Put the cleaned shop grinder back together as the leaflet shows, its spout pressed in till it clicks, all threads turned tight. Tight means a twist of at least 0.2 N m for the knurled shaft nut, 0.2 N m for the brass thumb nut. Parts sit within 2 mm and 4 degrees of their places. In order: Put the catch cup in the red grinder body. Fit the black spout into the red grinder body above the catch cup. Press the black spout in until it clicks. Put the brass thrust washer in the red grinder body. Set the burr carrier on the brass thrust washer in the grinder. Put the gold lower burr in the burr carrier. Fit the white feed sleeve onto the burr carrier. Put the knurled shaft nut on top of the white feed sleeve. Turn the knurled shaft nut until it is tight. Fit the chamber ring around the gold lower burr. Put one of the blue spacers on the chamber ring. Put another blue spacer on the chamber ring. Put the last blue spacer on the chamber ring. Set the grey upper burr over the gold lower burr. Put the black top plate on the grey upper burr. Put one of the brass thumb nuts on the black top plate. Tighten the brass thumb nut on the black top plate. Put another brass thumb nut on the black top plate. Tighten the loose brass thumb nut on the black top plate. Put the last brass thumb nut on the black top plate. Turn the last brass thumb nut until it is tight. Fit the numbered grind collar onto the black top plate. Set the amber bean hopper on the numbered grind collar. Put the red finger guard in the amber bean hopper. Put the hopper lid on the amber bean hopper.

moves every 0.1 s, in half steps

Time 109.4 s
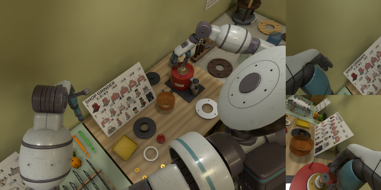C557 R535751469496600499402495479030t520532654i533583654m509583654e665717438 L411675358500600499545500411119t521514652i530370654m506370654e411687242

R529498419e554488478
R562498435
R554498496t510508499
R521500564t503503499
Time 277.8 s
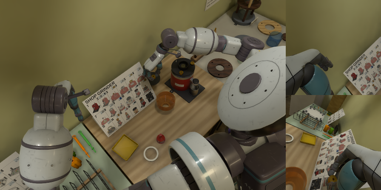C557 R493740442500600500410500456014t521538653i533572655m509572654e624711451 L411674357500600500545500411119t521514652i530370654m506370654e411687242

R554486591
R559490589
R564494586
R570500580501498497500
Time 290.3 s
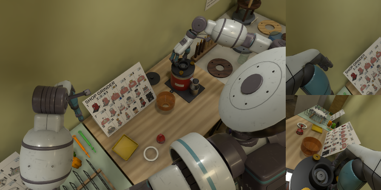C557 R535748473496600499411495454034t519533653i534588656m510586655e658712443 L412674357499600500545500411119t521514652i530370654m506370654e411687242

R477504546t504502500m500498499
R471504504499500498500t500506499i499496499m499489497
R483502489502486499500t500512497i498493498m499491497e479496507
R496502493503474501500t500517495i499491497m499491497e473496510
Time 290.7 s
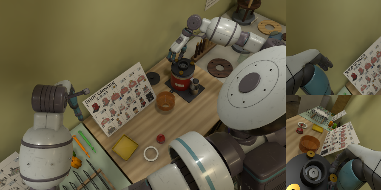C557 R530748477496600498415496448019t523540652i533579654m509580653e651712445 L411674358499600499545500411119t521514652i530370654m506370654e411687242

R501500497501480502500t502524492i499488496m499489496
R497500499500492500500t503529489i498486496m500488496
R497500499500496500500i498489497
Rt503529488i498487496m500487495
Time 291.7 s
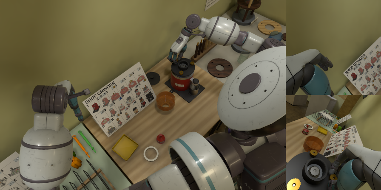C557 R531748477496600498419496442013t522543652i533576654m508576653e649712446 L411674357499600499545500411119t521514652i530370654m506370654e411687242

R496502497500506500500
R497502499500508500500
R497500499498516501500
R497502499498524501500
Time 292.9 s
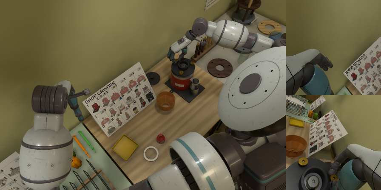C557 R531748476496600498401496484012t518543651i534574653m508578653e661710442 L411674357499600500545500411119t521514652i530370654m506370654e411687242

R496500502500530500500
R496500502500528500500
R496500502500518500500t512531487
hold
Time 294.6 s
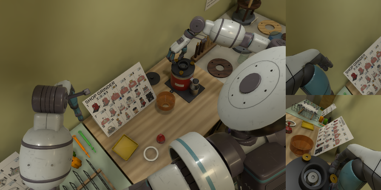C557 R530749477495600498406495466023t517537651i534580653m509581653e656711444 L411674357499600499545500411119t521514652i530370654m506370654e411687242

R500500500502430499500
R499500498502436499500t504498502i499501501m500500501
R498502501502460499500t502503501i499497500m500496500
R499502503499484498500t501504500i500495500m500495500
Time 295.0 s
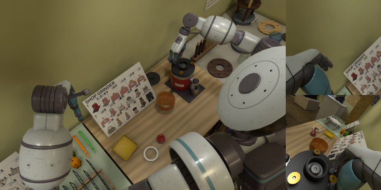C557 R530748477496600498429496430025t521535653i533580655m509581655e644712447 L411674357499600499545500411119t521514652i530370654m506370654e411687242

R502504499499496498500t500506500i500495500m500495500
Rt500505500i500498500m500495500
Rt500501500m500499500
R500504500500498500500t502514496i499493498m499494497
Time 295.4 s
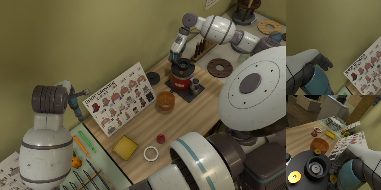C557 R530748477496600498430496428018t521538654i534577655m509577655e643712448 L411674357499600499545500411119t521514652i530370654m506370654e411687242

R500504500500500500500t504529489i498486495m499487494
Rt505539482i497480492m499482491
R500502500500502500500t505538483
R499502498500504500500i496481493m499481492
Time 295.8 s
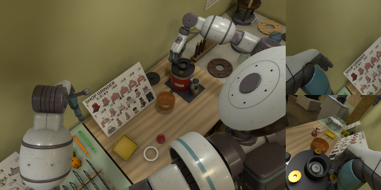C557 R530748477496600499430496429014t521541653i534575654m509576654e644712448 L411674358499600499545500411119t521514652i530370654m506370654e411687242

R499500498498506501500t505537484i496481493m498481491
R499502498497508499500
R499502498499516498500
R499502498500524500500e527496495
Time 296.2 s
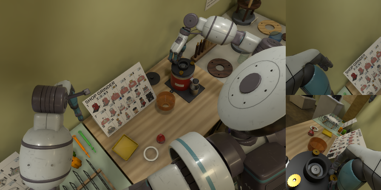C557 R530748477497600498424496435014t520541653i534574654m508576654e645712447 L411674357500600499545500411119t521514652i530370654m506370654e411687242

R500502500500526500500
R500502500500526500500
R498500501498528501500
R498502501498528501500
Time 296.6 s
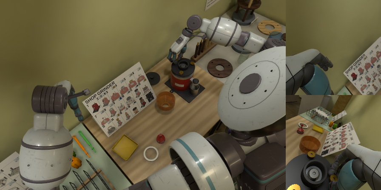C557 R530748476497600498413496452014t518541653i534573654m508576654e651711446 L411674357500600500545500411119t521514652i530370654m506370654e411687242

R498502501500526500500t509538483
R498500501500526500500
R498500501498528501500
R498500501498528501500e524492494
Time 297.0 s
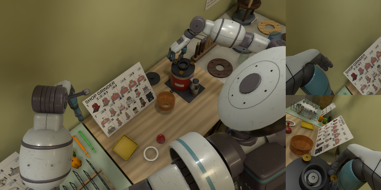C557 R530748476496600498405496470012t518542652i534573654m508576654e656711444 L411674357500600500545500411119t521514652i530370654m506370654e411687242

R498500501500526500500
R498500501500526500500
R498500501500526500500
R498500501500526500500t512536484m500480490
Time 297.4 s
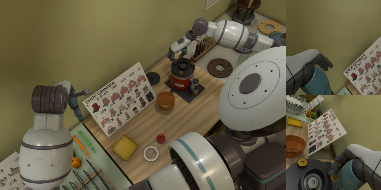C557 R530749476496600498401496489011t516542652i534572654m508576654e661710443 L411674357500600500545500411119t521514652i530370654m506370654e411687242

R498500501500526500500
R498500501500524500500
R498500501500516500500t514537484
hold
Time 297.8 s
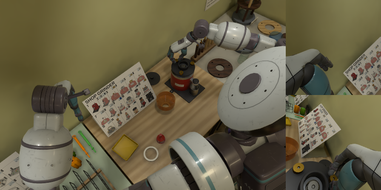C557 R530749476496600498400496503012t517542652i534572654m510576654e663710442 L411674357500600500545500411119t521514652i530370654m506370654e411687242

hold
Rt511529489i497488495m498484493
Rt504510497i499496498m499494498
R500500500500500500500t499500500i500501500m500501500
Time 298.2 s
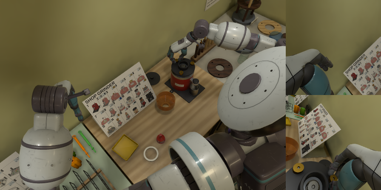C557 R530748476496600498400496503013t517541652i535573654m510577654e663709441 L411674357499600499545500411119t521514652i530370654m506370654e411687242

R500500500500498500500t500499500
Ri500501500
R500500500500498500500t501500500m500501500
R500500500500496500500t501498500i500503500m500503500
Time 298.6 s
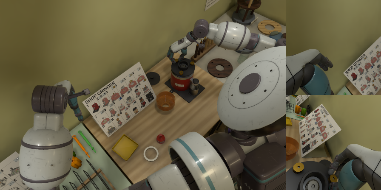C557 R530748476496600498400496501017t516539652i535575654m510579654e663710442 L411674357500600499545500411119t521514652i530370654m506370654e411687242

R500500500500488500500t502493500i499507500m500507500
R500502500500466500500t504493500i499508500
R499502503501444502500t504495501m499504500e462502514
R499502503501434502500t503498501i500502501m499499500
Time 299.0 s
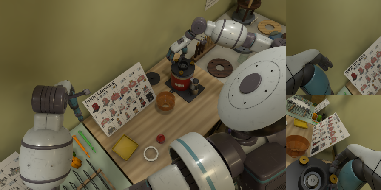C557 R530748476496600498403496477030t520533653i534582654m510585654e659710443 L411674357499600500545500411119t521514652i530370654m506370654e411687242

R499502503502432499500t502499501
R498502501502432499500m500498500
R498502501503438501500t500502500i500499500
R499502503500460500500t499505500i500495500m500496500
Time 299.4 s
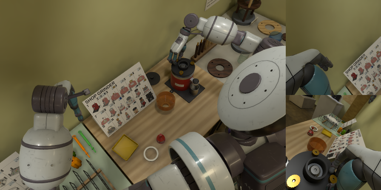C557 R530748477495600498428496431028t523534653i534582655m509583654e646711447 L411674357499600499545500411119t521514652i530370654m506370654e411687242

R501504502499484498500i500494500m500495500
Rt499504500i500494500m500495500
Rt499505500i500494500m500495500
R500502500500498500500t499505500i500494500m500499500
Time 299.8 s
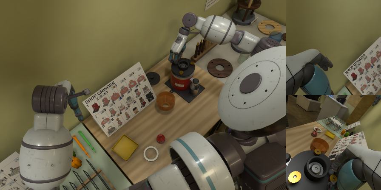C557 R530748477496600498430496428017t522539654i534575655m509577655e644711448 L411674357499600499545500411119t521514652i530370654m506370654e411687242

Rt499502500i500499500m500501500
R500504500t501514495i498493497m499493497
R500504500500502500500t502528489i497486494m499485494
R500502500500504500500t504539483i496480492m499480491
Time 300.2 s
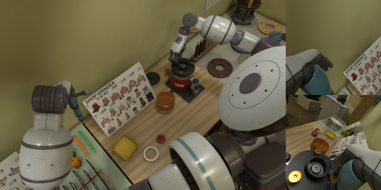C557 R530748477496600498430496429013t522541653i534573654m509576654e644711448 L411674357499600499545500411119t521514652i530370654m506370654e411687242

R500502500500504500500
R499502498500506500500t504532487i497483494m499485493
R499502498500508500500t503528489i497485494m499486494
R500502500500514500500t504532487i497484494m499485493e515494499
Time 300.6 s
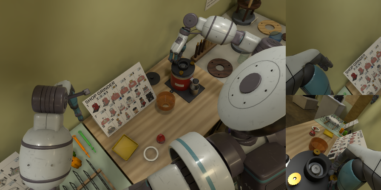C557 R530748477496600498426496432012t521541653i534572654m509576654e645712447 L411674357500600499545500411119t521514652i530370654m506370654e411687242

R500502500497522499500t505536484i496482493m499483492
R498500501498526501500t506537483m499482491
R498500501500528500500
R498500501500528500500t509537483
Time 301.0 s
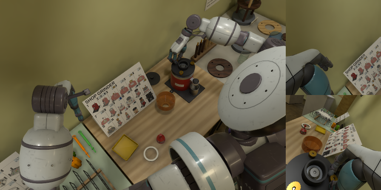C557 R531748476497600498416496445012t518542652i534572654m509576654e650711446 L411674357500600500545500411119t521514652i530370654m506370654e411687242

R498500501498526501500m498481491
R498500501498526501500
R496500502500528500500
R496500502500528500500t513537484m500480491
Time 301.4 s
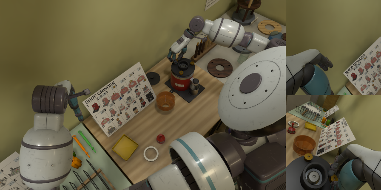C557 R531748476496600498407496465011t514542652i534570654m508577654e655711444 L412674357499600500545500411119t521514652i530370654m506370654e411687242

R497500504500528500500e524490494
R497500504500528500500t516537484
R497500504500528500500
R497500504500528500500t519538484m498478490
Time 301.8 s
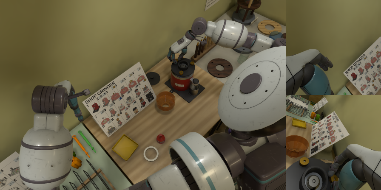C557 R531748476496600498402496483011t513542652i534569653m510579655e660710443 L411674357500600500545500411119t521514652i530370654m506370654e411687242

R497500506500530500500
R497500506500530500500t520538483i497487494m497476489
R498500508500528500500t510537483
R499500507500518500500
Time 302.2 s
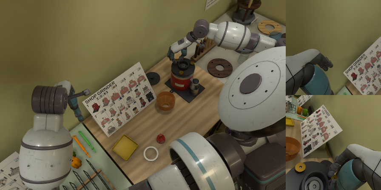C557 R530749475496600498400496500009t524543652i534568653m507577654e663709442 L411674357500600500545500411119t521514652i530370654m506370654e411687242

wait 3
Rt504519493i498493497m501489495
Rt499500500i500499500m500499500
Rt500499500i500501500m500501500
R499500507
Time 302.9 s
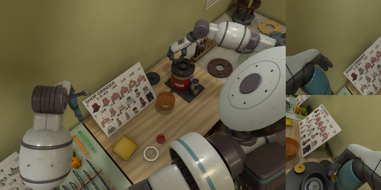C557 R530748476496600498400496502012t523541653i534569654m506578655e663709442 L411674357499600500545500411119t521514652i530370654m506370654e411687242

Rt501500500i500501500m500501500
Rt500499500i500501500m500501500
Rt500495500i500506500m500505500
Rt499490500i499513500m501507500
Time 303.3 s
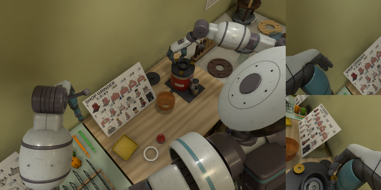C557 R530748476497600498400497503014t523541653i535571654m506580655e663709442 L411674357500600500545500411119t521514652i530370654m506370654e411687242

Rt499489500i499514500m502505500
Rt497489501i499509501m503501500
Rt496489501i500502501
Ri500498501m501498500
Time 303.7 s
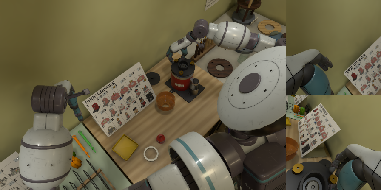C557 R530748476496600498400497503034t521530653i534584655m509584655e663709442 L411674358500600499545500411119t521514652i530370654m506370654e411687242

R503490501m500498500
R500474500m500498500
R498460501t500503500
R500458500t501505500e498478508
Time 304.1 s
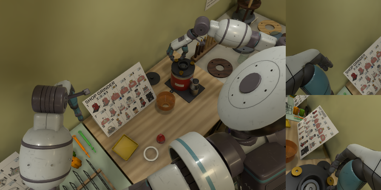C557 R530742476496600498400496503033t520529653i534582655m509582655e663707442 L411674357500600499545500411119t521514652i530370654m506370654e411687242

R500466500t501505500
Rt501503500
hold
hold
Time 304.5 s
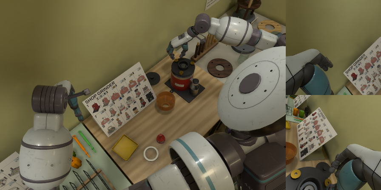C557 R530739476496600498400496503029t521533653i534582655m509582655e663705443 L411674357499600499545500411119t521514652i530370654m506370654e411687242

R500500500
Rt500499500i500503500m500499499
Rt499489502i498514503m499490493
Rt500473503i495529503m498475471
Rt500461500i491538499m499473451
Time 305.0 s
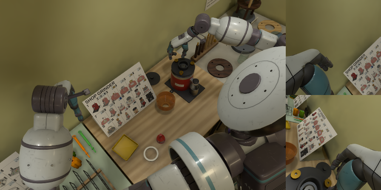C557 R530739476496600498400496503048t521515656i530605658m508562635e663705443 L411674357500600499545500411119t521514652i530370654m506370654e411687242

Rt501466497i492532495m500486456
Rt501479496m501496473
Ri496507497m501500487
Rt500496499
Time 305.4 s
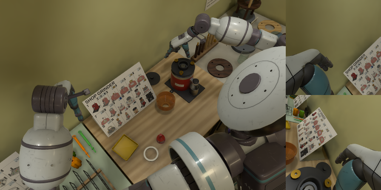C557 R530739476496600498400496503083t522487652i523628654m508554596e663705443 L411674357500600499545500411119t521514652i530370654m506370654e411687242

Rm501501496
R494492494t500504501i499498500
R486480483t500508501i500496500
R476474460t500508501i500495500
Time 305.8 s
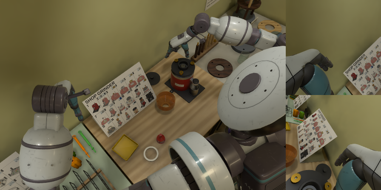C557 R528736474496600498400496503073t522493653i522618656m509555593e662704443 L411674358499600499545500411119t521514652i530370654m506370654e411687242

R465478435t500506500i500499499
R457490416i500502498
R455504408e475504509
R459518406500494500500e470510507
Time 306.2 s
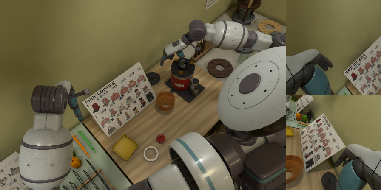C557 R520735458497600498400497503069t522497653i522617655m509555593e658705445 L411674357499600499545500411119t521514652i530370654m506370654e411687242

R460524405500484500500t500503501i500502500m500500499e467518506
R462530404498474501500t499500500i500501500e463522506
R462534404498466501500
R463536406500462500500
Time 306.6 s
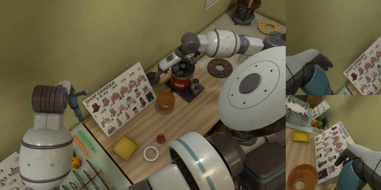C557 R510742435497600498402497482069t521497653i522619655m509555593e649709447 L411674357499600499545500411119t521514652i530370654m506370654e411687242

R463536406499462498500
R463534406499464498500
R466536407500464500500
R466536407500464500500e435526501
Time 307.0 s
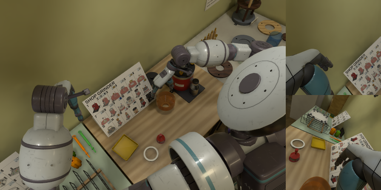C557 R502750414499600498411498455069t521497653i522619655m509555593e636716448 L411674357499600499545500411119t521514652i530370654m506370654e411687242

R467536404500464500500e430524501
R467536404500462500500e426526497
R467536404500462500500
R468534406500464500500
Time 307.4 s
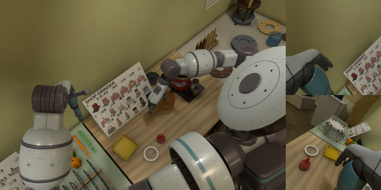C557 R495758394499600499427499432069t521497653i522619655m509555593e620722448 L411674357499600499545500411119t521514652i530370654m506370654e411687242

R469536405502464499500
R469534405502464499500
R471532404500462500500
R474534405500462500500e415520477
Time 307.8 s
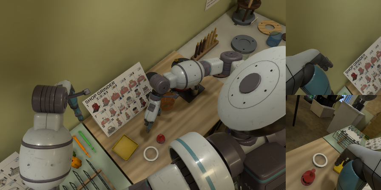C557 R488766373500600499449500414069t521497653i522619655m509555593e601728444 L411674357499600499545500411119t521514652i530370654m506370654e411687242

R473534408501464502500
R475534407501468502500
R478538405500478500500
R485544408500488500500
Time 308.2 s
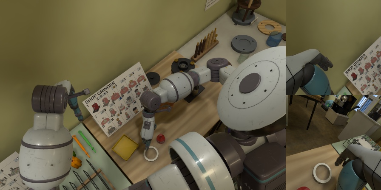C557 R483773355500600500467500406069t521497653i522619655m509555593e583733437 L411674357499600499545500411119t521514652i530370654m506370654e411687242

R493552415
R502550436e481532474
R509544461e496524484
R507528483
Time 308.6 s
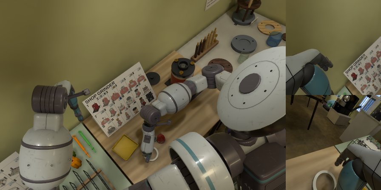C557 R483785340501600501469501405069t521497653i522619655m509555593e577740431 L411674357499600499545500411119t521514652i530370654m506370654e411687242

hold
R500502500
R500500500
hold
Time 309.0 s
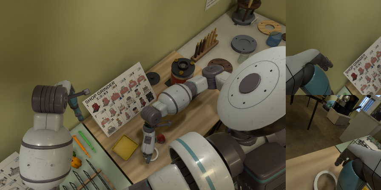C557 R483786340500600500469500405069t521497653i522619655m509555593e578741431 L411674357500600499545500411119t521514652i530370654m506370654e411687242

R501508502
R499522503500498500500
R498534501
R500540500
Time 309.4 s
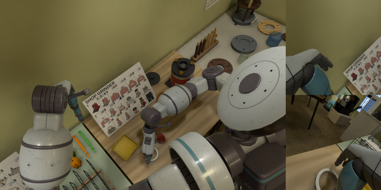C557 R483790340500600500469500405069t521497653i522619655m509555593e578743430 L411674357499600499545500411119t521514652i530370654m506370654e411687242

R500538500
R500530500
R500518500498500501500
hold
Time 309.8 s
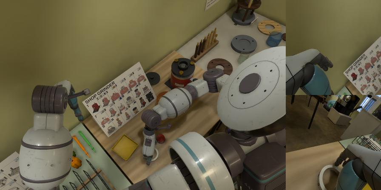C557 R483797340500600499469500405069t521497653i522619655m509555593e580746428 L411674357500600499545500411119t521514652i530370654m506370654e411687242

R500500500500500500500
hold
R500500500t500504500i499496500
Rt500505500i499495500
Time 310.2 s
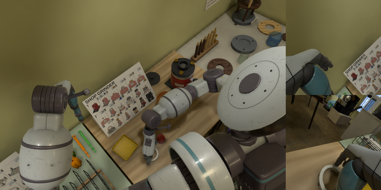C557 R483797340500600500470500405066t521499653i521617655m509555593e580746428 L411674357500600499545500411119t521514652i530370654m506370654e411687242

Rt500505500i500495500
Rt500505500i500496500
Rt500505500i500495500
Rt500505500i500495500
Rt500505500i500495500
hold
Rt500511501i501490501m500500497
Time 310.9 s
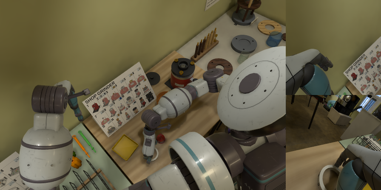C557 R483797340500600500470500405056t521506653i521610654m509555592e580746428 L411674357500600499545500411119t521514652i530370654m506370654e411687242

Rt501517500i502483500m500499496
R500490500t501518500i502482500m500500496
R500474500t501518500i502481500m500500496
R501454506t500519499m500500496
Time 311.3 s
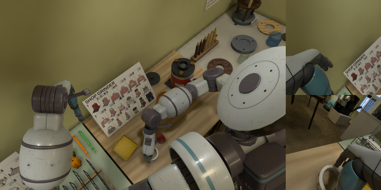C557 R483794340500600500469500405054t522507654i522609655m509554588e580745429 L411674357500600499545500411119t521514652i530370654m506370654e411687242

R505436513m500500496
R510422522500502500500m500500496e502458529
R514410531500504500500e509450534
R521406539499512498500t501518499m500500496e524452537
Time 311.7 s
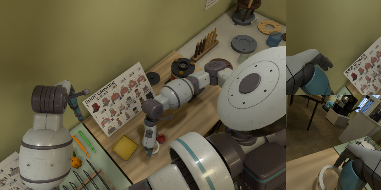C557 R485775346500600500467500406054t521508653i522609655m509554582e581736435 L411674357500600500545500411119t521514652i530370654m506370654e411687242

R526410545499522498500e540456537
R536418554500530500500e558460539
R542424561500534500500m500501498e573462538
R548436567499536498500e585464536
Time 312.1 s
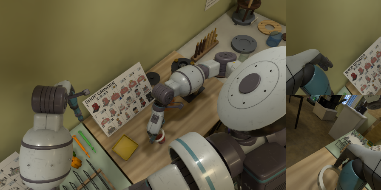C557 R494757358499600500446500416054t522508653i522609655m509555579e593727443 L411674357500600500545500411119t521514652i530370654m506370654e411687242

R550446573499536498500
R553458578499536498500
R553466583500538500500
R554472587500538500500
